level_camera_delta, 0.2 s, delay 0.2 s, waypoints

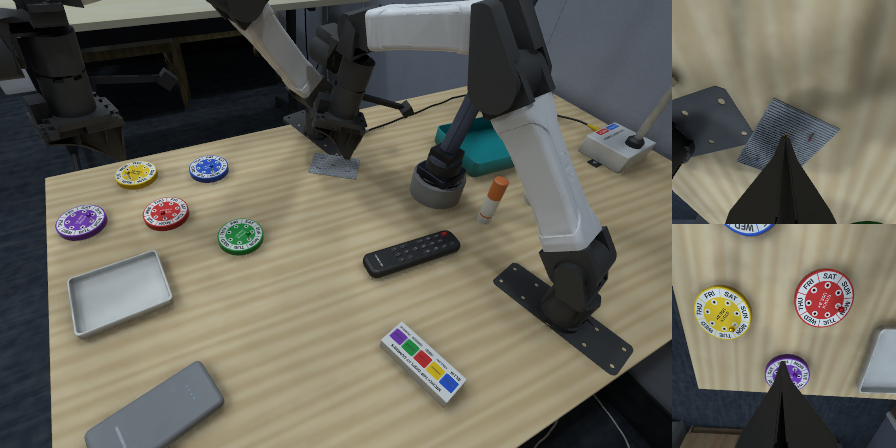R -322 389 516, -8 100 -5, 69 2 -72, 0. L 54 472 662, -24 97 -3, 13 0 -99, 1. Camera 1250, 4 72 70, 100 -6 0

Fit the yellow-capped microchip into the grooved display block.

R500500500500500500500 L515457432500462501499
